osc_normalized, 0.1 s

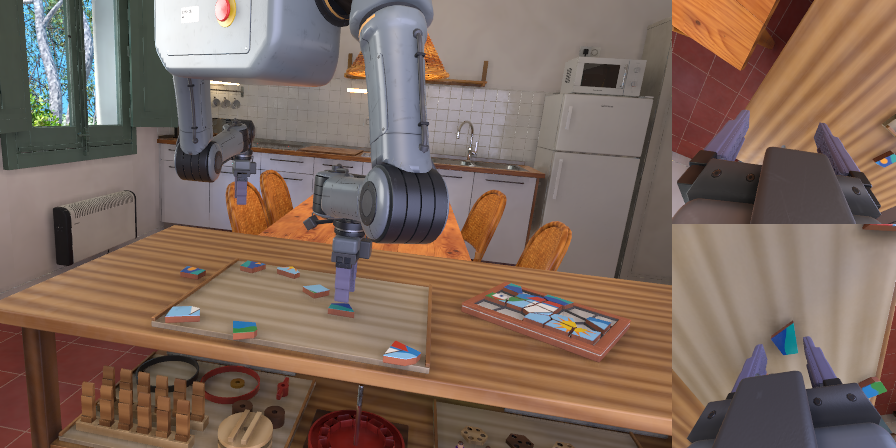R 176 -117 62, 0 0 -100, -89 -46 0, 54. L 389 495 133, 0 0 -100, -57 -82 0, 94. Base. Camera -558 -682 423, 75 62 -23, 65 -76 7

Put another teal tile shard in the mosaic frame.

[0.004, 0.003, -0.044, 0.000, 0.000, 0.000, -0.14, 0.000, 0.000, 0.000, 0.000, 0.000, 0.000, -1.00, 0.000, 0.000, 0.000]
